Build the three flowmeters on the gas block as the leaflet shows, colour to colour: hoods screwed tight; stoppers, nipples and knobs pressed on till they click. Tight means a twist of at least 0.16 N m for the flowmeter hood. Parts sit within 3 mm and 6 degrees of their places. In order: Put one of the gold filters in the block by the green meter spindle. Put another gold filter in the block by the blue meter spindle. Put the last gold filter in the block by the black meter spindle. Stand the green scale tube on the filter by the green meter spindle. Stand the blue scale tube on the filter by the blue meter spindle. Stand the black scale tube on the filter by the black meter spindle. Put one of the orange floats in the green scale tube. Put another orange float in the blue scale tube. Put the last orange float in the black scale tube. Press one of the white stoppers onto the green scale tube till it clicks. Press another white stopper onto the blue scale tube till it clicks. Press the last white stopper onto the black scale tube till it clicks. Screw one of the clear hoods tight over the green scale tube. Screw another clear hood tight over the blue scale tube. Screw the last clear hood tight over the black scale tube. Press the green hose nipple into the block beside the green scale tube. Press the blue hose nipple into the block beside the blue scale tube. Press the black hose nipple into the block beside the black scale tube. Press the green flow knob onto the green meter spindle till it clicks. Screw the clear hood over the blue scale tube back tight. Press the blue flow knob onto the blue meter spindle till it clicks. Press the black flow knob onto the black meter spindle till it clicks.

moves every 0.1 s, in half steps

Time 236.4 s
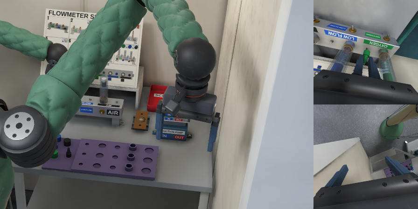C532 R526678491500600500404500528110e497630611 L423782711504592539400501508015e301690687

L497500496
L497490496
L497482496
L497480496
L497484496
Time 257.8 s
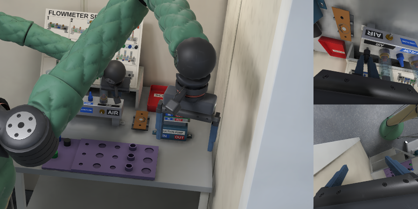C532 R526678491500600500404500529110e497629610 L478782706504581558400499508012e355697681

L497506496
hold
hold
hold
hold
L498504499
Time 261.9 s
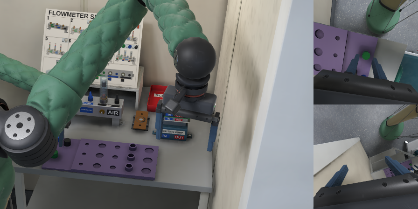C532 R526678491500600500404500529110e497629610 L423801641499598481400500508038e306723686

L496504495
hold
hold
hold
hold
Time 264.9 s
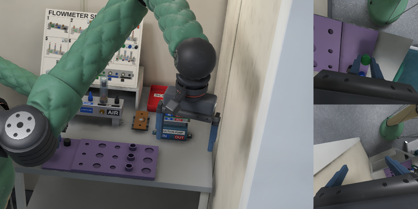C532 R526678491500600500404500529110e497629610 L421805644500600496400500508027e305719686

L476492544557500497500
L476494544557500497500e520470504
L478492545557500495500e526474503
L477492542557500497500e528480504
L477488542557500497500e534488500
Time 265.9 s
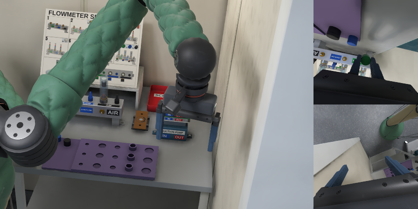C532 R526678491500600500404500529110e497629610 L409800669507549587400500508027e320709687

L480484557552500497500
L486488567540500497500e523486499
L492492569524500497500
L496494557512500500500
L498496540e477508501
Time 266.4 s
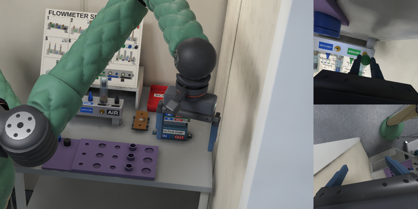C532 R526678491500600500404500529110e497629610 L407798686508520598400500508027e324706687

L500498521e479516500
hold
L498496499
hold
L497496501
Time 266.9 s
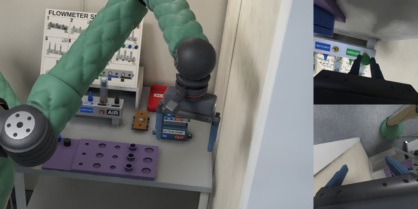C532 R526678491500600500404500529110e497629610 L407798689508520598400500508027e321707688

L498496508e491508500
L499498515e482518499
L498500520e478522499
L500498521e478520499
L500496516e478520499
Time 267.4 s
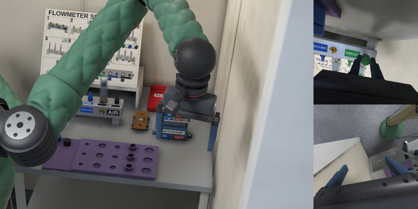C532 R526678491500600500404500529110e497629610 L408798693508520598400500508027e316710688

L499498511e480522498
L500498509e480522498
L498496508e479524497
hold
hold
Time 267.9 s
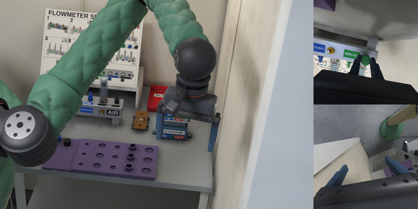C532 R526678491500600500404500529110e497629610 L408798696508520598400500508027e310715687

L498496499501500498500
hold
L498498499
L497498501
L498498508
L499496515
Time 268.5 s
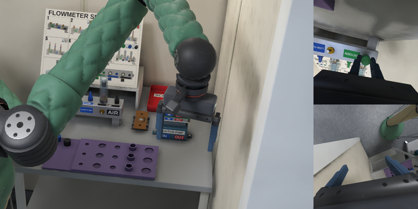C532 R526678491500600500404500529110e497629610 L408798696508520598400500508027e310715687

L499496518
L499498515
L499498522
L501498528
L499498527
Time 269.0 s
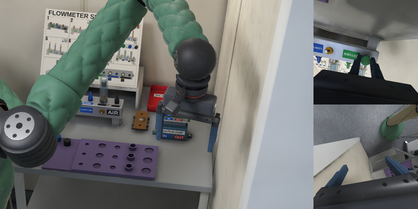C532 R526678490500600500404500529110e497629611 L408798698508520598400500508027e310715687

hold
L499498527502500501500
hold
hold
hold
L499498518
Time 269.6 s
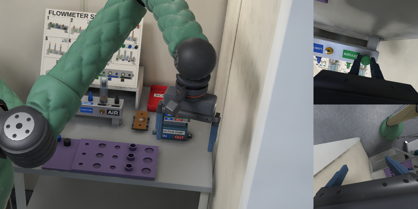C532 R526678491500600500404500529110e497630611 L408798698508520598400500508027e310715687

L498498508
L498498504
L497498501500500500511
hold
hold
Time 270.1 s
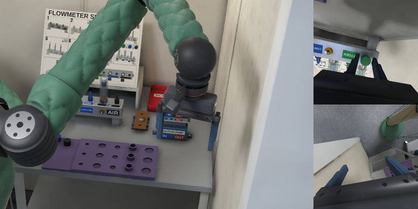C532 R526678492500600500404500529110e497629611 L408798699508520598400500508038e309715687

hold
L498496492
L497496473
L497490455496500498508
L510460457480496491500e487488502
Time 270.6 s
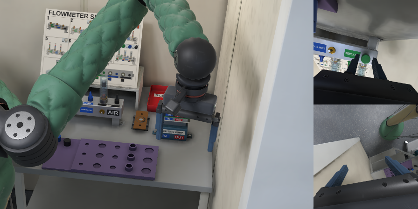C532 R526678491500600500404500529110e497629610 L408798694508521597400500508039e310716687

L523428471460494485500e467466502
L530408496451492482500
L533406514448490483500
L536404526448488483500
L536410529450486484500
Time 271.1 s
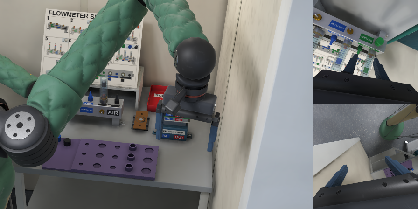C532 R526678491500600500404500529110e497629610 L415778692506555584401514498046e299706687

L537412532444482485500
L539416533441480486500
L544418533439476487500e519482503
L544428529440476490500
L542438528440474492500
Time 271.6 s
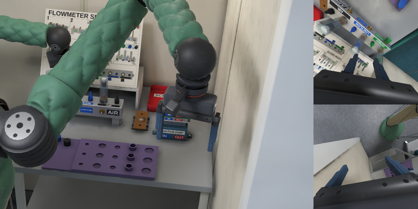C532 R526678491500600500404500529110e497629610 L428755702503591541407517468046e300700687

L538454526441474495500
L533488523448478499500
L524518518462482499500
L513536509478488499500
L504536502491496500500
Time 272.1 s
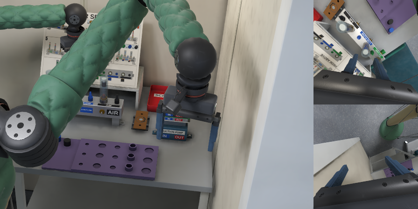C532 R527678492500600500404500528110e497629610 L436754708500600501415501447046e311707688

L496520498
hold
hold
hold
L500518500
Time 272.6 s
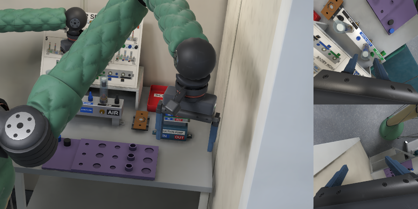C532 R526678491500600500404500529110e497629610 L436757708500600500415500447046e311708688

L500540500
L498552499e513526498
L496550498
L497540496
L497530496500500500495
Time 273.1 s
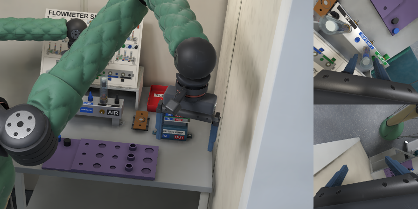C532 R526678491500600500404500529110e497629610 L437769708500600500415500447046e311714687

L496514498
L496504498500500500495
L496496498500500500495
hold
L498496499500500500495
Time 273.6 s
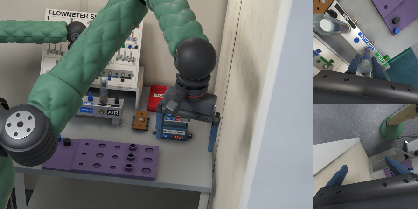C532 R526678491500600500404500529110e497629610 L437771708500600500415500447036e311715687

hold
L498498499501500498495
hold
L498498499500500500495
L498498499500500500504
hold
L498498499500504500500
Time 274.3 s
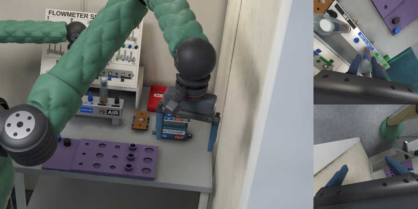C532 R526678491500600500404500529110e497629610 L436771708500600500415500447033e311715687

L498498499500528500500
L498498499500554500500
L498498499500568500500e509496500
L498498499500572500500
L498498499500564500500
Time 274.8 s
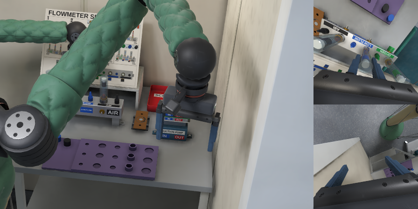C532 R526678491500600500404500529110e497629610 L436771708500600500400500490033e311714687

L498498499500556500500
L498498499500544500500
L498498499500532500500
L498498499500520500500
L498498499500512500500e513498501
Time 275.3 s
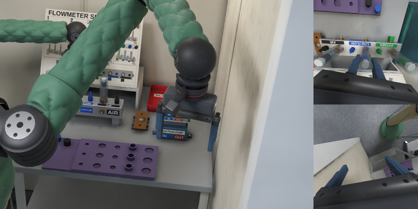C532 R526678491500600500404500529110e497629610 L436771708500600500403500526033e311714687

hold
hold
L498498499500534500500
L498498499500566500500
L498498499500580500500
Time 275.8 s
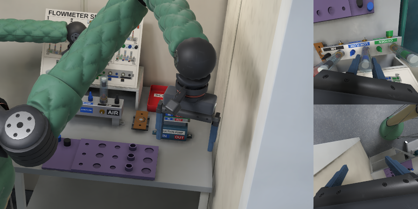C532 R526678491500600500404500529110e497629610 L436771708500600500413500550033e311713687

L498498499500580500500e513496501
L498498499500570500500
L498498499500558500500
L498498499500544500500
L498498499500532500500
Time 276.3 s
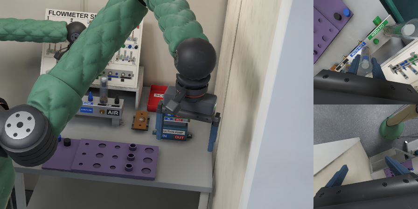C532 R526678491500600500404500529110e497629610 L436771708500600500456500590033e311711688

L498496499500520500500
L498496499500512500500
hold
hold
L496496498
hold
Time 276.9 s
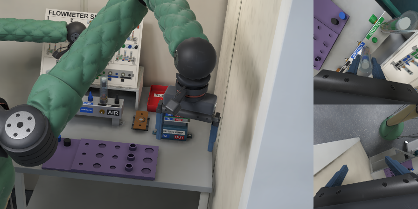C532 R526678491500600500404500529110e497629610 L436771708500600500465500594033e311711688

hold
hold
L498496499500496500511
L498496499500486500500
L498496499500454500500
L498498499500420500500
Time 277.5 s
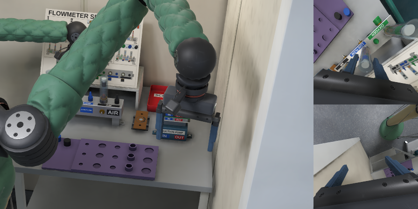C532 R526678491500600500404500529110e497629610 L437771708500600500452500588044e311712687

L498498499500402500500e510512499
L496498498500400500500
L496496498500404500500
L496498498500402500495e510514499
L498496499500402500500
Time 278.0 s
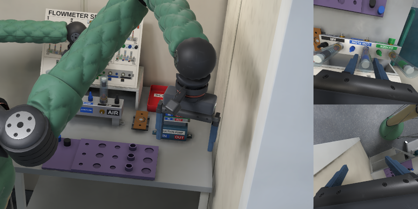C532 R526678491500600500404500529110e497629610 L436772708500600500400500507039e311714687

L498496499500408500495
L499498497500442500495
L496498498502486501500
L496496498502542501495e513496501
L496496498500588500495
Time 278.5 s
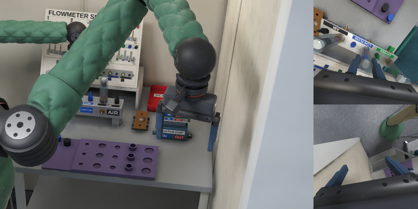C532 R526678491500600500404500529110e497629610 L436771708500600500400500494033e311715687

L498498499498610499500e509494500
L498498499500612500500
L498498499500604500500
L498496499500588500495e513496501
L498496499500574500500
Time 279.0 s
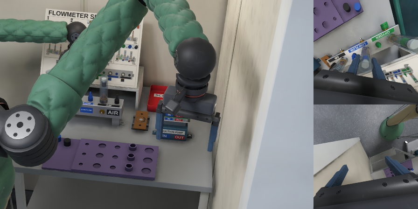C532 R526678491500600500404500529110e497629610 L437772708500600500433500575034e311713687

L496496498500566500500
L496496498500550500500
L496496498500538500500
L495496497500524500504
L496496498500516500500
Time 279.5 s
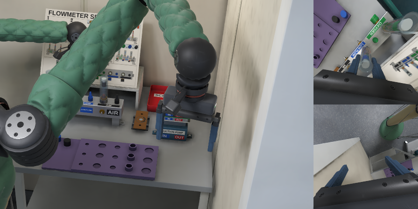C532 R526678491500600500404500529110e497629610 L437772708500600500462500592033e311712687

hold
hold
L496496498500504500515
hold
hold
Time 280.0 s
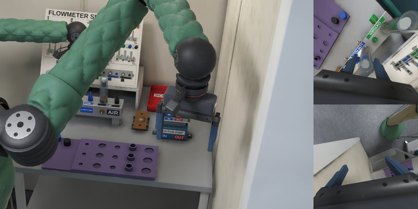C532 R526678491500600500404500529110e497629610 L437771708500600500464500593048e311712687

L496498498
L496496498
L496480498e511488501
L497456496e512476502
L497428494500496500500
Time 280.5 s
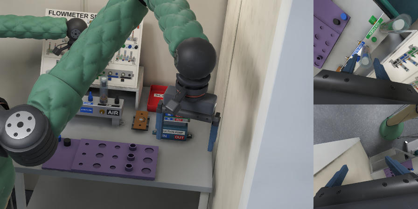C532 R526678491500600500404500529110e497629610 L436766708500600500465500594048e311709688

L494408485498490499500
L486428467496474500500
L479460447493454501500
L476490436492444502500e487506499
L477502435492442502500
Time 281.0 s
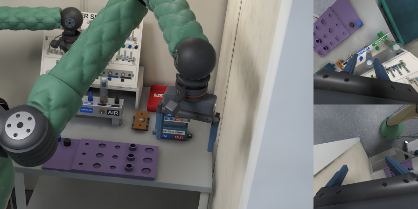C532 R526678491500600500404500529110e497629610 L432754697500600495435504576048e307704688

L477516435491444504500
L477532435489444503500
L478556436491444504500
L478576440491448504500e487548495
L478592445491452504500
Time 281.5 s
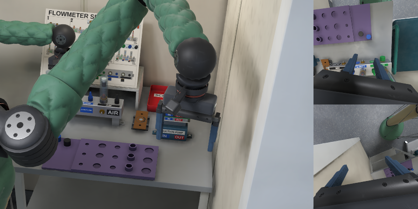C532 R526678491500600500404500529110e497629610 L427768680501599487406505535048e301712687

L480596450493456505490
L483596452493460505500
L483598452493460505500
L484590459494464506500e495558488
L486582463495468504500e497550489
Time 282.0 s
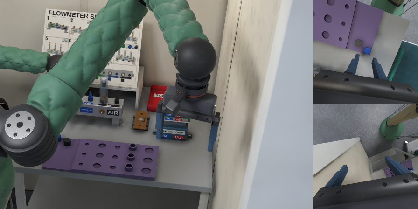C532 R526678491500600500404500529110e497629610 L423792670501598482400502502038e297728684

L489566474496478503500e499542490
L493548484497488501500
L497522494
L497508496
L498498499500500500500
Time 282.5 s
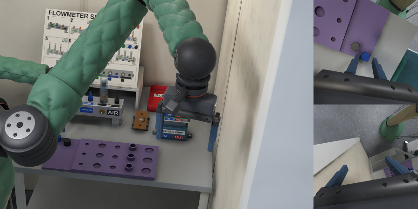C532 R526678491500600500404500529110e497629610 L422803666502598480400500491038e295735683

hold
L497498496
L497512496
L496532498
L496538498
L498532499
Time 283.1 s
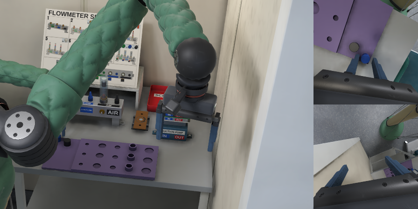C532 R526678491500600500404500529110e497629610 L422809666502598480400500491038e296738682

L498518499
hold
hold
L498496499500500500462
hold
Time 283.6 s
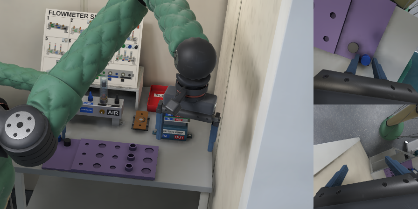C532 R526678491500600500404500529110e497629610 L422811666502598480400500491034e296739681

hold
hold
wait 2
L498474499504500500500
L499456502511500501500
L505460512529504502500e522458514
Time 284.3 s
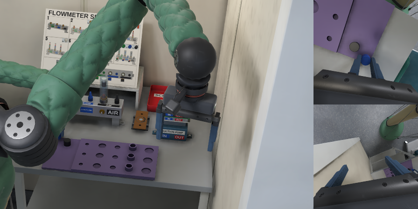C532 R526678491500600500404500529110e497629610 L422807666502599483400500491027e296736682

L510476519548506504500
L513488523557506504500
L513492523559506505500
L512492525557506504500
L513492523558506502500
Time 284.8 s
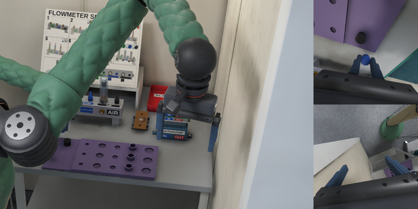C532 R526678491500600500404500529110e497629610 L425804672499596527400500496027e307726686

L511490522556506501500
L512488520559506500500
L514486519559506500500
L515488518559506500500
L515486518557506500500
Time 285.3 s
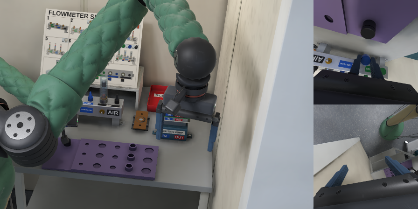C532 R526678491500600500404500529110e497629610 L430802678501566575400500502027e322721686

L515484518558508498500e571484496
L514482517557506497500
L513484518554506498500
L509488525538504498500
L504490530522502498500
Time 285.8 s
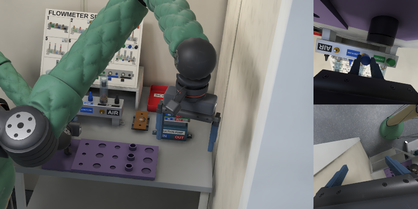C532 R526678491500600500404500529110e497629610 L434798684508524597400500508027e338718684

L499494518509500500500
hold
hold
L498498499
hold
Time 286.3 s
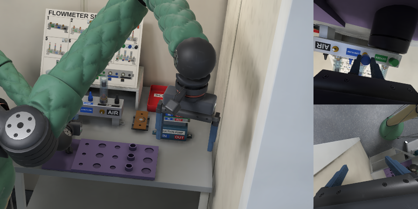C532 R526678491500600500404500529110e497629610 L435798686508520598400500508027e339717684

hold
L498498508
L499500518498500499500
L500498521
L499498518
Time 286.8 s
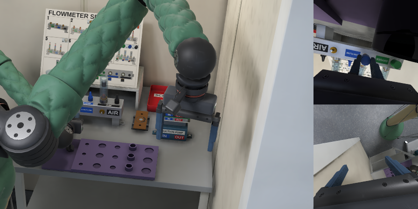C532 R526678491500600500404500529110e497629610 L435798690508521598400500508027e338717684

L499496513
L499496511
L500496509
L498498508
hold
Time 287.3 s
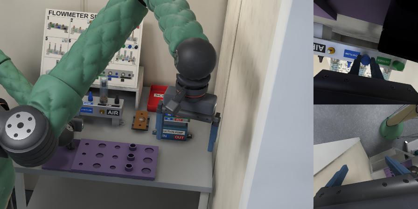C532 R526678491500600500404500529110e497629610 L435798693508521598400500508027e337717685

hold
hold
L500496509
L499496518
L498496520
L500498516
